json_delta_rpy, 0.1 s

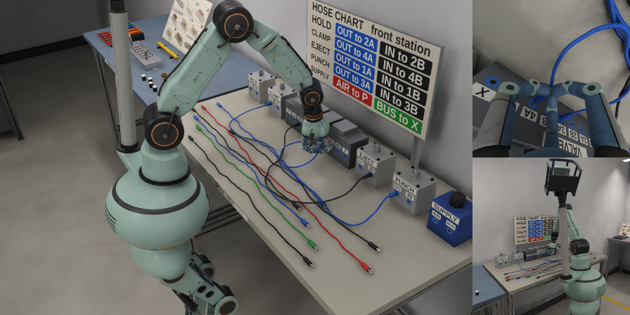R 481 -121 41, 18 3 -98, -20 98 -1, 0, tips 0 -8 133, 6 4 132, -5 5 132. Base. Camera -403 -1275 1004, 36 75 -56, 88 -48 -7

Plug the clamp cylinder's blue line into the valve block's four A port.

{"arm": {"position": {"x": 2.4, "y": -0.2, "z": -0.1}, "grip": 0.17}}
